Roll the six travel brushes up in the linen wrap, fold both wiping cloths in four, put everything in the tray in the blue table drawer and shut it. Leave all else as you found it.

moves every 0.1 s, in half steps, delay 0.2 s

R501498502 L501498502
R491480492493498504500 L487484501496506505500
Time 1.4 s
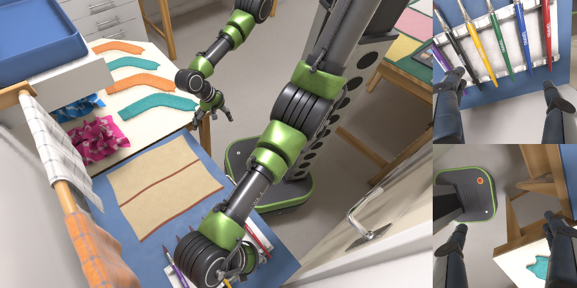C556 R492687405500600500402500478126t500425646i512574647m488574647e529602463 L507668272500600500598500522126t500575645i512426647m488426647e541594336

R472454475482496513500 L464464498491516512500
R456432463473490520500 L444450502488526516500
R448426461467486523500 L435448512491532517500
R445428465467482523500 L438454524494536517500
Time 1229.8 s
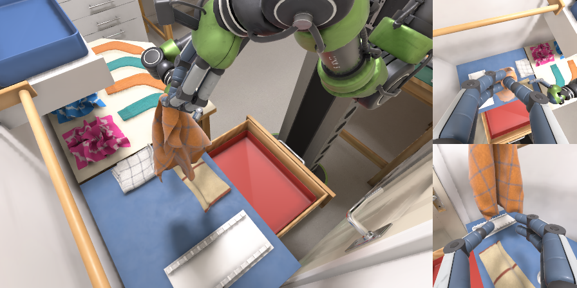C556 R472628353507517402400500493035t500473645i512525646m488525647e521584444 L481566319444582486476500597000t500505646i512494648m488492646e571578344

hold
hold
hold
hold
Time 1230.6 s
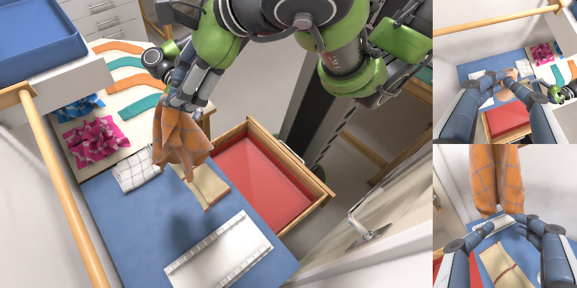C556 R472628353507517402400500493035t500473645i512525646m488525647e521584444 L481566319444582486476500597000t500505646i512494648m488492646e571578344

hold
hold
hold
hold
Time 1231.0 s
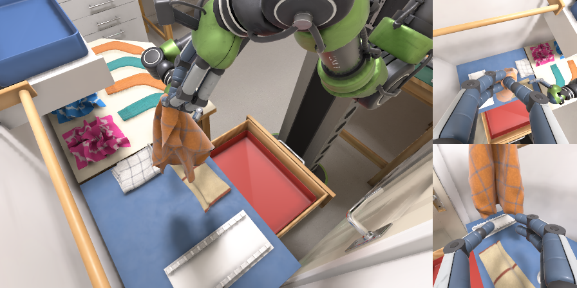C556 R472628353507517402400500493035t500473645i512525646m488525647e521584444 L481566319444582486476500597000t500505646i512494648m488492646e571578344

hold
hold
hold
hold
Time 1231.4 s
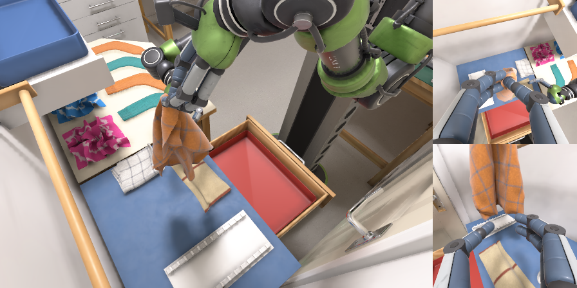C556 R472628353507517402400500493035t500473645i512525646m488525647e521584444 L481566319444582486476500597000t500505646i512494648m488492646e571578344

hold
hold
hold
hold
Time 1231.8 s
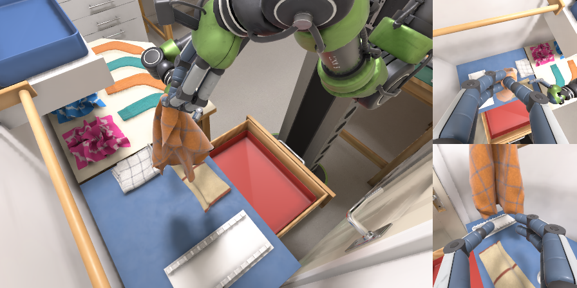C556 R472628353507517402400500493035t500473645i512525646m488525647e521584444 L481566319444582486476500597000t500505646i512494648m488492646e571578344

hold
hold
hold
hold
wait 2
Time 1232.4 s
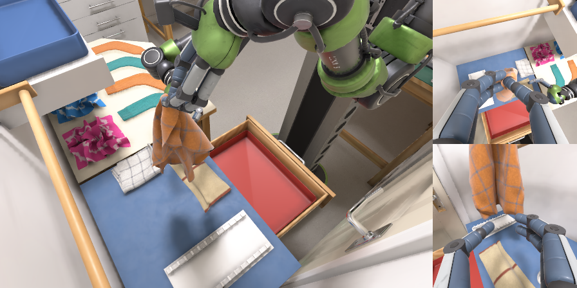C556 R472628353507517402400500493035t500473645i512525646m488525647e521584444 L481566319444582486476500597000t500505646i512494648m488492646e571578344

hold
hold
hold
hold
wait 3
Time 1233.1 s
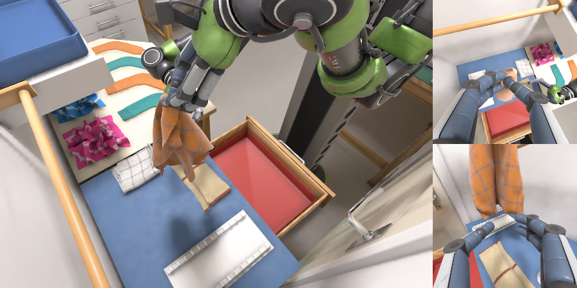C556 R472628353507517402400500493035t500473645i512525646m488525647e521584444 L481566319444582486476500597000t500505646i512494648m488492646e571578344

hold
hold
hold
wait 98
R507498500502504501500
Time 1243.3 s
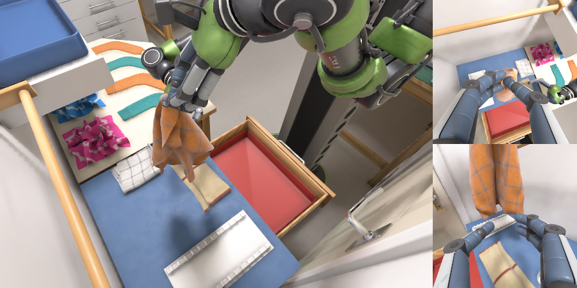C556 R472628353507517402400500493035t500473645i512525646m488525647e521584444 L481566319444582486476500597000t500505646i512494647m488492646e571578344

R514496498504508501500
R524494497506514499500
R530492496508518499500
R537490497510522497500
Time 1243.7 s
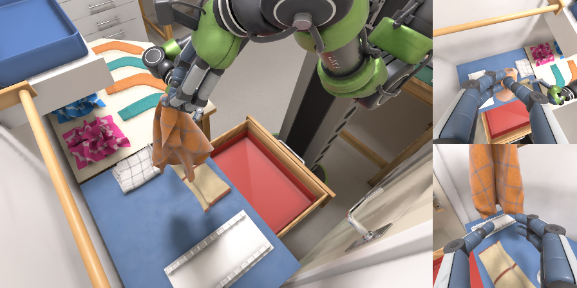C556 R473628353504518402400500495035t500473645i512525646m488525647e523585445 L480566319444582486476500597000t500505646i512494647m488492646e571578344

R540488496511524498500
R540488496511526498500
R539488493510526500500
R539490493510528500500
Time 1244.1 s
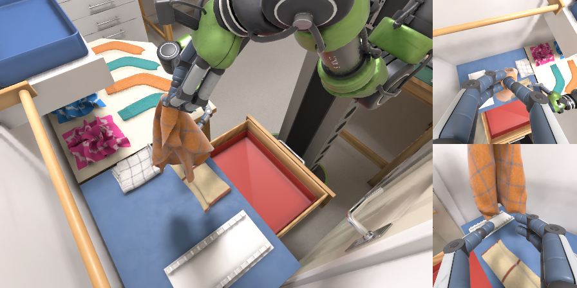C556 R478627352492524403400501508035t500473645i512525646m488525647e534586451 L481566319444582486476500597000t500505646i512494647m488492646e571578344

R539490490511528498500
R538490488511528498500
R536490484511528495500
R534492480511530495500
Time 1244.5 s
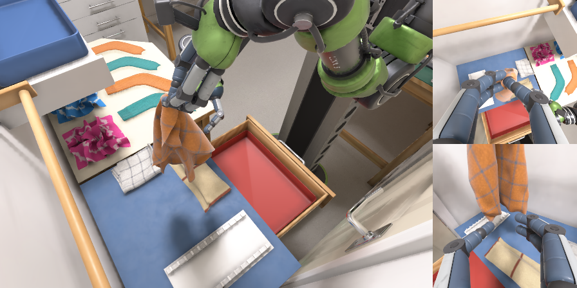C556 R485625350474533409404500527035t500473645i512525646m488525647e547586461 L481566319444582486476500597000t500505646i512494647m488492646e571578344

R529494476509530494500
R527496472508530496500
R525496471509530494500
R522498469509530494500
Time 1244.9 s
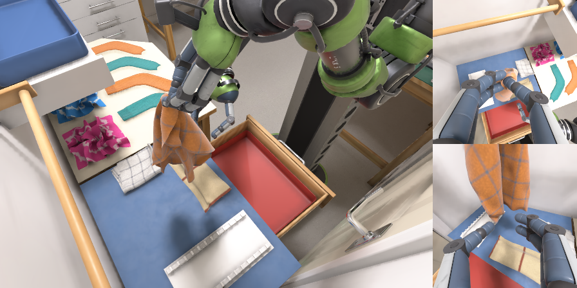C556 R490624347461539417410501543035t500473645i512525646m488525647e550585466 L481566319444582486476500597000t500505646i512494647m488492646e571578344

R515500469508528496500
R504504471505520496500
R491510474504512498500
R483514478
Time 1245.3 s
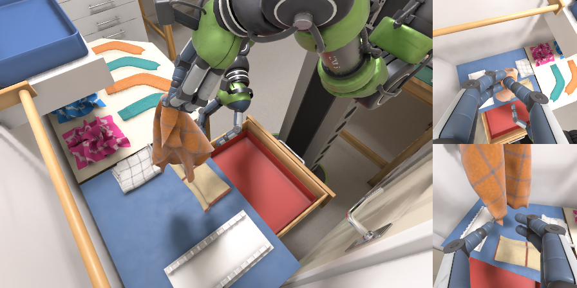C556 R493624341446545429420500561035t500473645i512525646m488525647e546586467 L481566319444582486476500597000t500505646i512494647m488492646e571578344

R477514481
R477516484
R478514487
R483512490
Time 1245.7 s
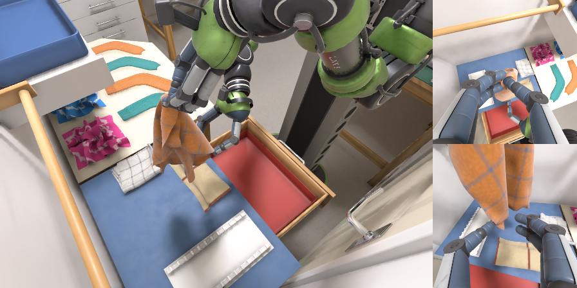C556 R490627337444547432423500563035t500473645i512525646m488525647e544586464 L481566319444582486476500597000t500505646i512494647m488492646e571578344

R489508492
hold
hold
hold
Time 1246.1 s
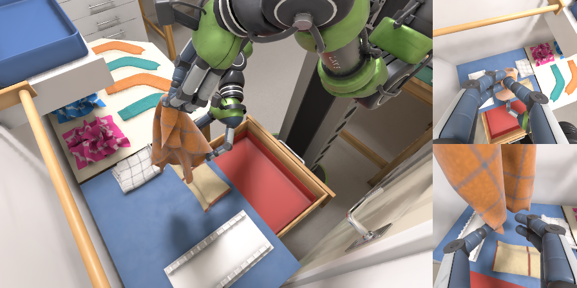C556 R487629334444547431423500563035t500473645i512525646m488525647e543587460 L481566319444582486476500597000t500505646i512494647m488492646e571578344

hold
hold
R500498503
hold
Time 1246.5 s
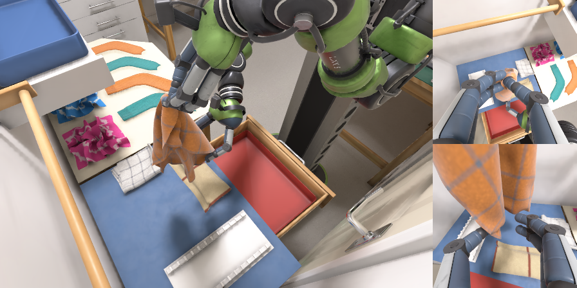C556 R487629334444547432423500563035t500473645i512525646m488525647e543587459 L481566319444582486476500597000t500505646i512494647m488492646e571578344

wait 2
Rt500502500i500498500m500498500
Rt500504500i500495500m500495500
Rt500504500
Rt500504500i500495500m500495500
Rt500504500i500495500m500495500
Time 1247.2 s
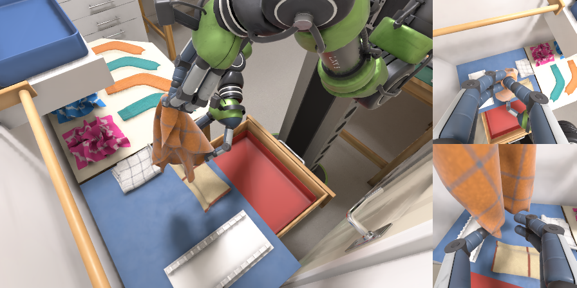C556 R486629334444547432423500563030t500476645i512522646m488523647e543587459 L481566319444582486476500597000t500505646i512494647m488492646e571578344

Rt500504500i500495500m500495500
Rt500504500i500495500m500495500
Rt500504500i500495500m500495500
Rt500504500i500495500m500495500
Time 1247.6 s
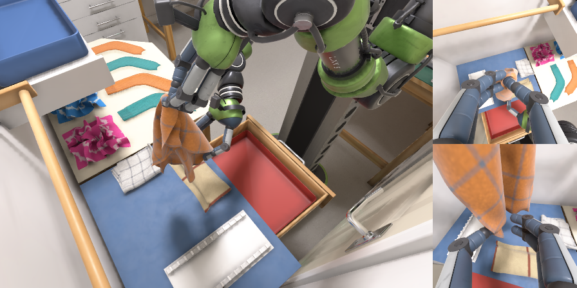C556 R486629334444547432423500563020t500480645i512517646m488517647e543587459 L481566319444582486476500597000t500505646i512494647m488492646e571578344

Rt500504500i500495500m500495500
Rt500504500i500495500m500495500
Rt500504500i500495500m500495500
Rt500504500i500495500m500495500
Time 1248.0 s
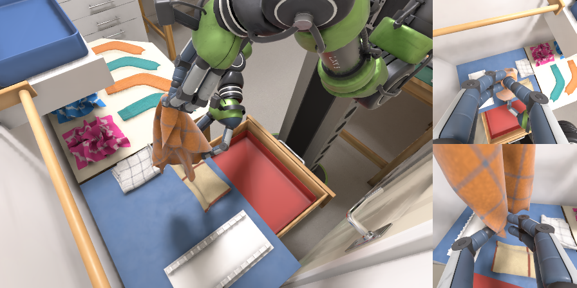C556 R486629334444547432423500563009t500485645i512511647m488512647e543587459 L481566319444582486476500597000t500505646i512494647m488492646e571578344

Rt500504500i500495500m500495500
Rt500504500i500495500m500495500
Rt500504500i500495500m500495500
Rt500504500i500495500m500494500
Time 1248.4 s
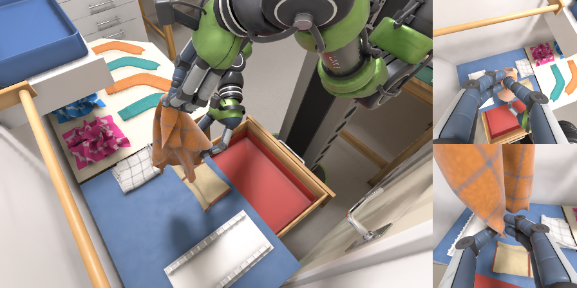C556 R486629334444547432423500563000t500490645i512505647m488506647e543587459 L481566319444582486476500597000t500505646i512494647m488492646e571578344

Rt500505500
Rt500502500i500498499m500497499
Rt500507497i500494497m500493497
Rt500512494i500489495m500488494
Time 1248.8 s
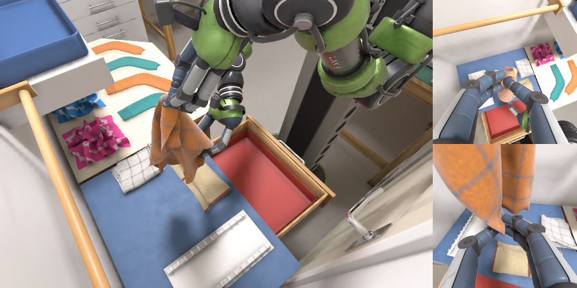C556 R486629334444547432423500563000t500491647i512503648m488504649e543587459 L481566319444582486476500597000t500505646i512494647m488492646e571578344

Rt500516492i500487494m500485493
hold
hold
hold
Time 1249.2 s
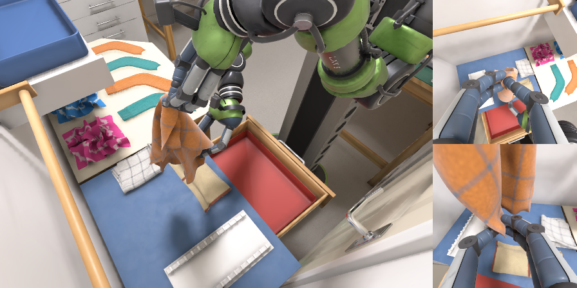C556 R486629334444547432423500563000t500492646i512502647m488504648e543587459 L481566319444582486476500597000t500505646i512494647m488492646e571578344

hold
hold
hold
hold
hold
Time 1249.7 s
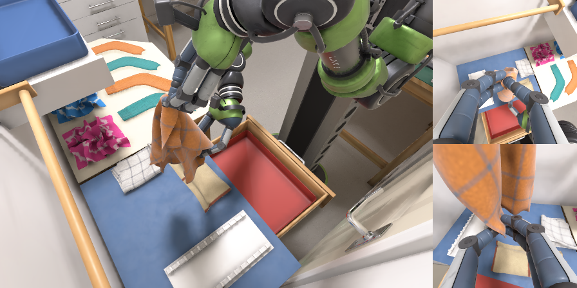C556 R486629334444547432423500563000t500492646i512502647m488504648e543587459 L481566319444582486476500597000t500505646i512494647m488492646e571578344

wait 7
Rt500512494i500492495m500489494
Rt500502497i500503498m500500497
Rt500492499i500513499m500511498
Rt500488500i500514500m500514499
Rt500487501i500516501m500514500
Rt500493501i500509501m500508501
Rt500498500i500504500
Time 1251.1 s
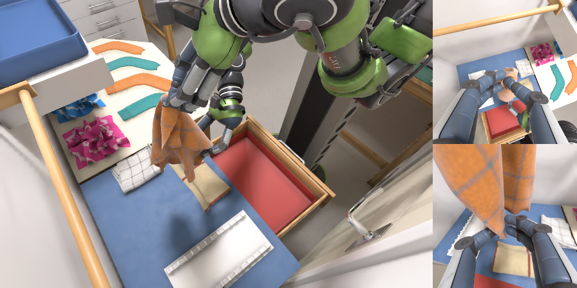C556 R486629334444547432423500563008t500486645i512511646m488511646e543587459 L481566319444582486476500597000t500505646i512494647m488492646e571578344

hold
hold
hold
hold
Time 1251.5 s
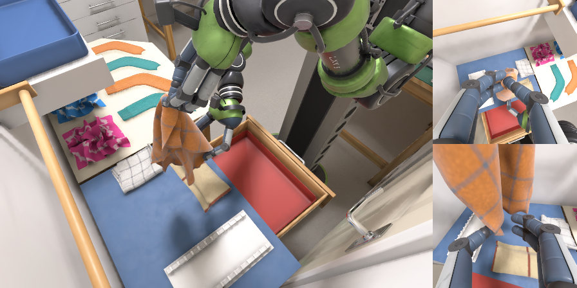C556 R486629334444547432423500563022t500480645i512519646m488519647e543587459 L481566319444582486476500597000t500505646i512494647m488492646e571578344

R503494502
R504490501
R506484502
R507482500
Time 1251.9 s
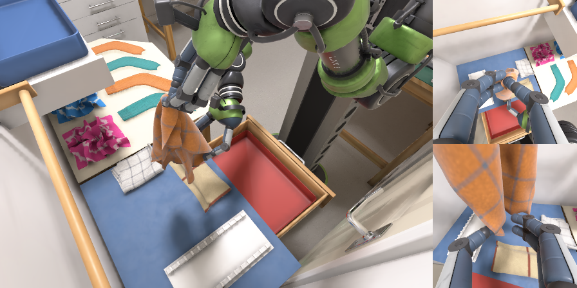C556 R486629334444547432423500563022t500480645i512519646m488519647e543587460 L481566319444582486476500597000t500505646i512494647m488492646e571578344

R507482500
R506486502
hold
R503496502
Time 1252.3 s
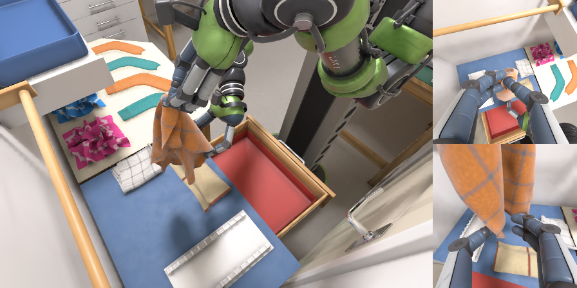C556 R487626334444547432423500563022t500480645i512519646m488519647e543586460 L481566319444582486476500597000t500505646i512494647m488492646e571578344

hold
hold
Rt500504500i500496500m500495500
hold
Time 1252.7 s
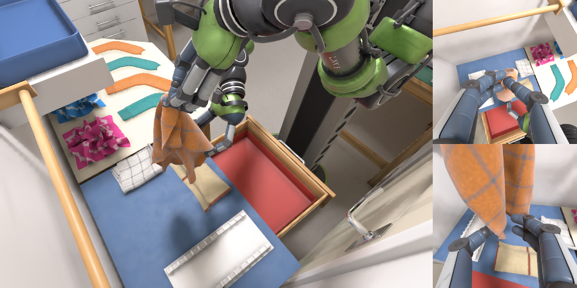C556 R488626334444547432423500563022t500480645i512519646m488519647e543586461 L481566319444582486476500597000t500505646i512494647m488492646e571578344

Rt500504500m500494499
R502498501t500504500i500496500m500494499
Rt500504500i500496500m500495500
Rt500504500i500496500m500496500
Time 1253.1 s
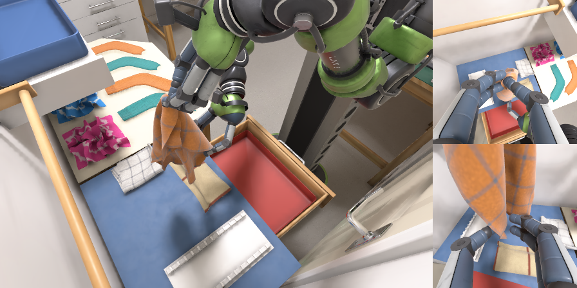C556 R488626334444547432423500563015t500484645i512515646m488515647e543586461 L481566319444582486476500597000t500505646i512494647m488492646e571578344

Rt500504500i500496500m500496500
Rt500504500i500496500m500495500
Rt500504500i500496500
Rt500504500i500496500m500495500
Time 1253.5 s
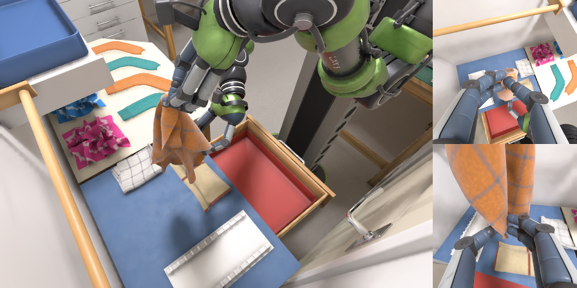C556 R488625334444547432423500563005t500488645i512511646m488509646e543586461 L481566319444582486476500597000t500505646i512494647m488492646e571578344

Rt500504500i500496500m500495500
Rt500505500i500495500m500495500
Rt500506500i500495500m500494499
Rt500505499i500495500
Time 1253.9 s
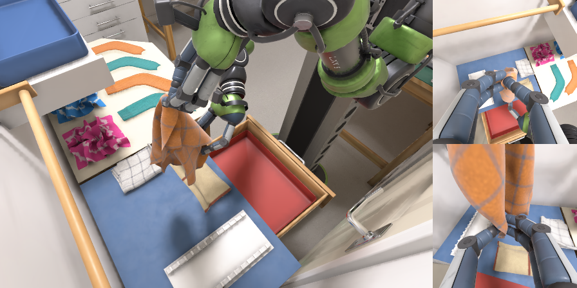C556 R488625334444547432423500563000t500492646i512507647m488506647e543586461 L481566319444582486476500597000t500505646i512494647m488492646e571578344

Ri500498499
Rt500510495i500493497m500490496
Rt500515493i500490495m500486494
Rt500517492i500488495m500484493
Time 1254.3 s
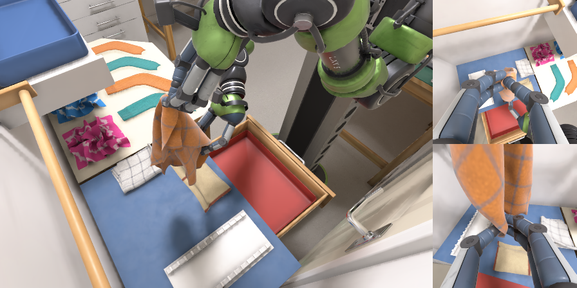C556 R488625334444547432423500563000t500492647i512505648m488506649e543586461 L481566319444582486476500597000t500505646i512494647m488492646e571578344

hold
Ri500489495
hold
hold
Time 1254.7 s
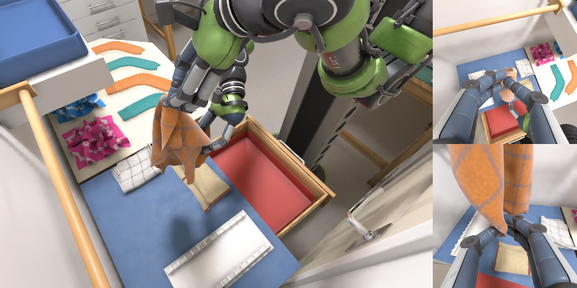C556 R488625334444547432423500563000t500493647i512504647m488505649e543586461 L481566319444582486476500597000t500505646i512494647m488492646e571578344

hold
hold
hold
hold
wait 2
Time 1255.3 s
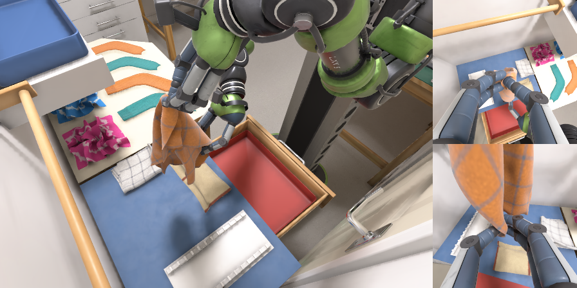C556 R488625334444547432423500563000t500493647i512504647m488505649e543586461 L481566319444582486476500597000t500505646i512494647m488492646e571578344

hold
hold
hold
hold
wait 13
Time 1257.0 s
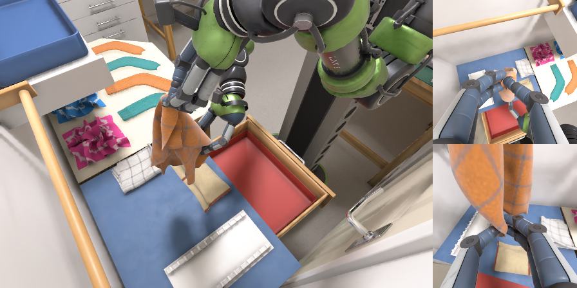C556 R488625334444547432423500563000t500493647i512504647m488505649e543586461 L481566319444582486476500597000t500505646i512494647m488492646e571578344

hold
hold
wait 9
R499492502501502498500 L504502498
R493486503502504497500 L506506495
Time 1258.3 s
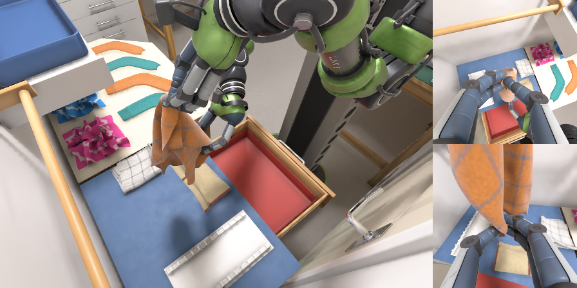C556 R488625334444547432423500563000t500493647i512504647m488505649e543586461 L481566319444582486476500597000t500505646i512494647m488492646e571578344

R487476505506504495500 L509512487499498502500
R483470507509506491500 L511516481499496502500
R477462508511508491500 L513520478500496503500
R476460510512508489500 L515522476500496503500
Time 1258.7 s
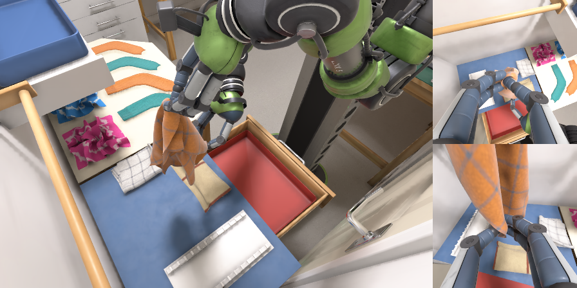C556 R486622335444551434424500565000t500493647i512504647m488505649e543587460 L482568317444581485475500597000t500505646i512494647m488492646e573579344

R474458509512508489500 L515522476499496504500
R474458509511508488500 L514522473498496503500
R474458509511510488500 L514522473498496503500
R474458509511510488500 L513522475498496503500
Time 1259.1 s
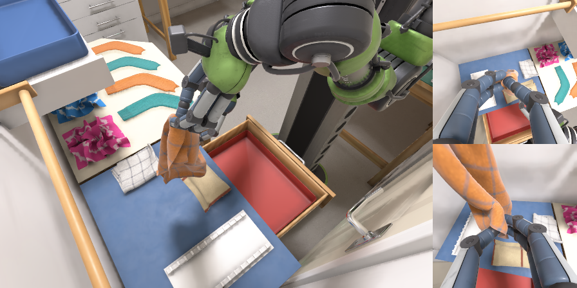C556 R481616336445558440427500568000t500493647i512504647m488505649e542587458 L484572312442580484473500596000t500505646i512494647m488492646e576580344

R474458506510510490500 L515522476498496503500
R474458506510512490500 L515522476499494502500
R475458504508512489500 L515522476499494502500
R475458504505512489500 L515522476
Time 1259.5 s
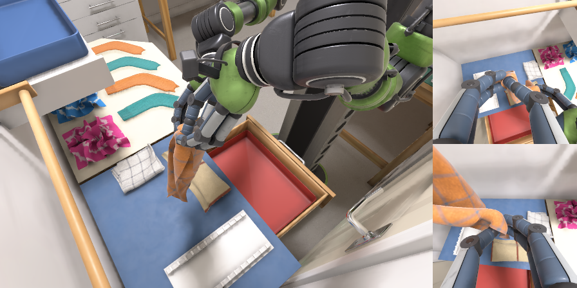C556 R476608338446567449432501573000t500493647i512504647m488506649e538587452 L486577307441579482470500596000t500505646i512494647m488492646e580581345

R473458503505512489500 L515522476498496503500
R473458503505514489500 L515522476499496504500
R472458502505514489500 L512520476499496504500
R474460502504514488500 L512520476499496502500
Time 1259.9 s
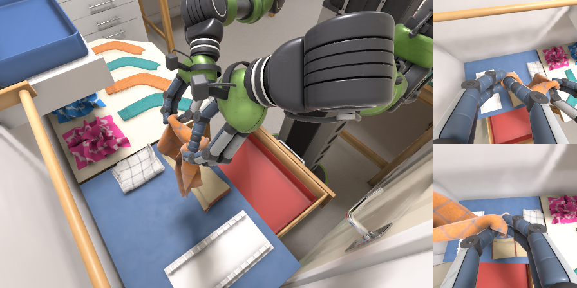C556 R471602338447572455437503578000t500493647i512504647m488506649e536586448 L488581302441578480468500595000t500505646i512494647m488492646e582582346

R474460502502512490500 L513520478499496502500
R477462501504512491500 L512518479499496502500
R482470502503510492500 L510514485
R486476502 L508510489499498502500
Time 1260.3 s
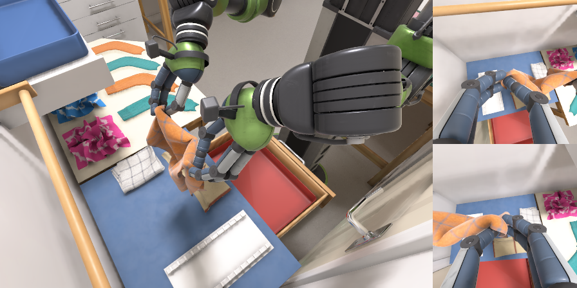C556 R467595338449577461444505583000t500493647i512504647m488506649e531585442 L490585298440577478466500594000t500505646i512494647m488492646e584582346

R493486503501504498500
hold
hold
hold
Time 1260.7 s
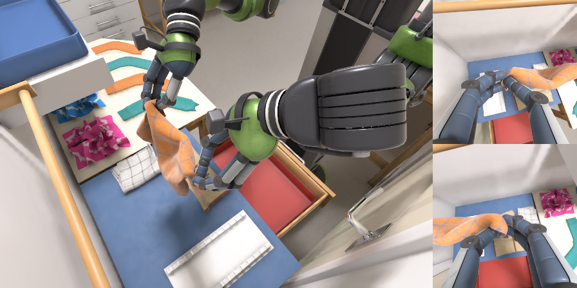C556 R464591338450578464448505585000t500493647i512504647m488506649e528584438 L491586295440576477465500594000t500505646i512494647m488492646e586583346

hold
hold
L500498503
hold
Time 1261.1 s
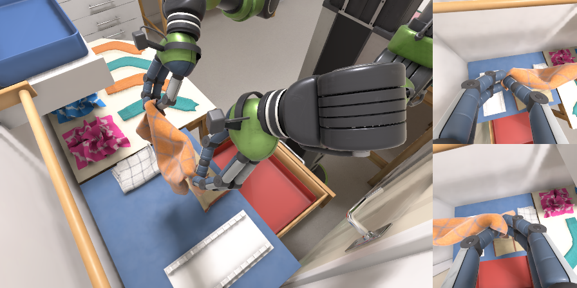C556 R464591338449579464448505585000t500493647i512504647m488506649e528584438 L491586296440576477465500594000t500505646i512494647m488492646e586583346

hold
Lt500487493i500511495m500506497
Lt500498496i500501497m500498499
Lt500514499i500487499m500487501
